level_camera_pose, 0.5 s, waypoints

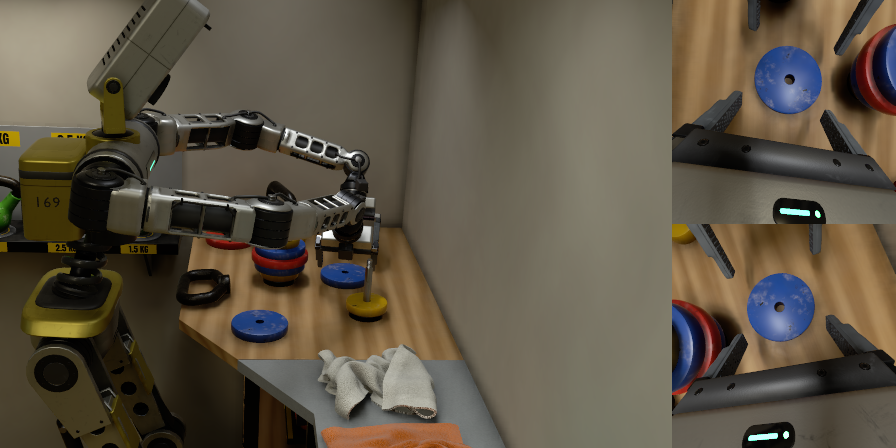R 66 749 1791, 4 84 55, 100 0 -8, 110. L 75 749 1899, -4 84 -55, -100 0 7, 110. Base. Camera 813, 2 34 94, 100 -6 0
R517687698504584555600500492110 L519687725496584445400500507110 B500500500

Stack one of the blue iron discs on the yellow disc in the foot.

R516699699504584555600500493110 L517699723497584445400501507110
